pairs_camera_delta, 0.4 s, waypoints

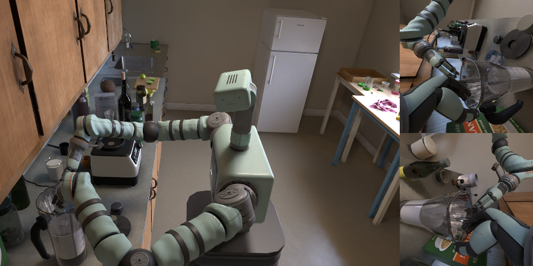R -477 158 1079, -62 73 28, 22 50 -84, 28, tips 13 19 104, 17 59 105, 3 60 105. L -446 230 960, -62 74 28, 21 50 -84, 28, tips 13 -19 104, 18 -60 105, 3 -60 105. Base. Camera 1036, 7 -86 -50

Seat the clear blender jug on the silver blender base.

R: position x=-3 y=+35 z=+23 grip=-1 thumb thumb_x=+0 thumb_y=+0 thumb_z=+0 index index_x=+0 index_y=-1 index_z=+0 middle middle_x=+0 middle_y=+0 middle_z=+0 | L: position x=-4 y=+35 z=+24 rotation rx=+0.6 ry=-0.4 rz=-0.2 grip=+1 thumb thumb_x=+0 thumb_y=+0 thumb_z=+0 index index_x=+0 index_y=+0 index_z=+0 middle middle_x=+0 middle_y=+1 middle_z=+0 | base forward=+0 left=+0 turn_left=+0.0
